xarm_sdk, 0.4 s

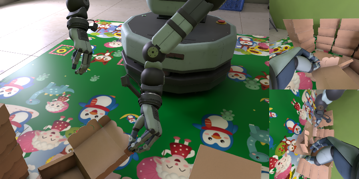R 521 -224 247, 34 -30 -89, 57 82 -6, 22, tips 13 22 105, 20 56 105, 5 57 105, -8 34 55. L 677 10 140, 60 -44 -67, -60 -80 -1, 0, tips 12 -34 104, 19 -43 106, 5 -43 105, -9 -34 49. Camera 1069 148 590, -79 -27 -55, -32 95 0
right.set_servo_cartesian([520.7, -224.3, 247.1, -176.2, 26.9, 146.8])
right.set_gripper_position(233)
right.move_thumb(12.7, 21.9, 104.7)
right.move_index(19.6, 56.4, 105.4)
right.move_middle(4.9, 56.7, 105.1)
right.move_ring(-8.5, 33.9, 55.1)
left.set_servo_cartesian([677.4, 10.0, 140.1, -179.4, -47.7, -37.1])
left.set_gripper_position(0)
left.move_thumb(12.3, -33.8, 103.9)
left.move_index(19.4, -42.7, 105.7)
left.move_middle(4.7, -43.1, 104.7)
left.move_ring(-8.6, -34.0, 49.4)

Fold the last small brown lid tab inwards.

right.set_servo_cartesian([520.7, -224.2, 247.2, -176.2, 26.9, 146.8])
right.set_gripper_position(235)
right.move_thumb(13.0, 21.7, 104.7)
right.move_index(19.6, 55.8, 105.4)
right.move_middle(4.9, 56.8, 105.1)
right.move_ring(-8.4, 33.9, 55.2)
left.set_servo_cartesian([676.1, 8.6, 140.5, -174.7, -47.2, -41.5])
left.move_thumb(13.7, -43.6, 100.4)
left.move_index(18.0, -37.0, 103.6)
left.move_middle(5.3, -39.5, 102.8)
left.move_ring(-8.7, -35.5, 46.7)
